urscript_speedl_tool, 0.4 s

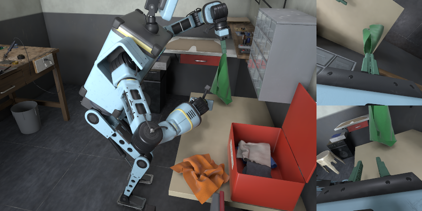R 242 580 1088, 29 33 90, 95 2 -31, 40. L 362 357 1253, 25 97 -7, 0 8 100, 1. Base. Camera 672, 0 49 87, 100 0 0

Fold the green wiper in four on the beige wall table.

speedl(in_tool([0.020, 0.035, 0.037, 0.21, 0.00, -0.07]), a=5) # right
rq_move(194) # right
speedl(in_tool([0.000, 0.000, 0.000, 0.00, 0.00, 0.00]), a=5) # left
rq_move(251) # left
set_base([0.000, 0.000, 0.000])
